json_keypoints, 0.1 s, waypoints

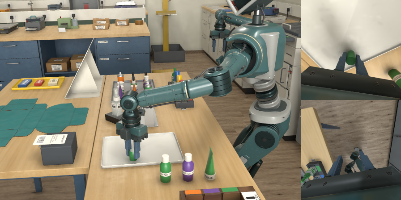R 308 -418 191, 0 0 -100, -82 -58 0, 52. L 316 651 27, 0 0 -100, -98 19 0, 27. Base. Camera -236 1572 650, 43 -83 -36, -89 -45 -2
{"right": {"points": [308.2, -418.1, 310.7, 337.7, -397.2, 190.7, 278.8, -438.7, 190.6]}, "left": {"points": [316.5, 651.1, 147.5, 293.5, 655.5, 27.5, 339.5, 646.8, 27.5]}, "base": [0.0, 0.0, 0.000]}

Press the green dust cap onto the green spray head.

{"right": {"points": [308.8, -417.1, 310.5, 338.2, -396.7, 190.4, 279.0, -437.9, 190.6]}, "left": {"points": [321.2, 642.2, 196.9, 310.8, 644.1, 76.9, 331.4, 640.3, 76.9]}, "base": [0.0, 0.4, 0.001]}
